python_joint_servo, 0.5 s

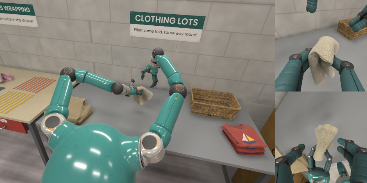R joints 136 50 -71 56 -73 99 -19, 638 -112 290, 13 24 -96, -48 -83 -27, 82, tips 0 -50 146, 12 49 146, -12 49 146. L joints 139 52 -97 113 -137 52 0, 607 -64 212, 77 -44 -47, -49 -87 0, 5, tips 0 11 146, 12 -11 147, -12 -11 147. Torso joints 360. Base. Camera -377 -259 828, 84 18 -52, 23 -97 4
right.servo_j([2.370, 0.880, -1.242, 0.976, -1.277, 1.720, -0.340])
right.gripper.move(0.082)
right.move_thumb(0.000, -0.050, 0.146)
right.move_index(0.012, 0.049, 0.146)
right.move_middle(-0.012, 0.049, 0.146)
left.servo_j([2.434, 0.908, -1.691, 1.972, -2.392, 0.904, -0.001])
left.gripper.move(0.005)
left.move_thumb(0.000, 0.011, 0.146)
left.move_index(0.012, -0.011, 0.147)
left.move_middle(-0.012, -0.011, 0.147)
torso.move(0.360)
base.move(0.000, 0.000, 0.000)

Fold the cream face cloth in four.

right.servo_j([2.325, 1.085, -1.193, 1.225, -1.312, 1.645, -0.475])
right.move_thumb(0.000, -0.051, 0.145)
right.move_index(0.012, 0.049, 0.147)
left.servo_j([2.480, 0.883, -1.648, 1.880, -2.085, 0.968, 0.000])
left.gripper.move(0.000)
left.move_thumb(0.000, -0.017, 0.129)
left.move_index(0.012, 0.012, 0.136)
left.move_middle(-0.012, 0.012, 0.136)
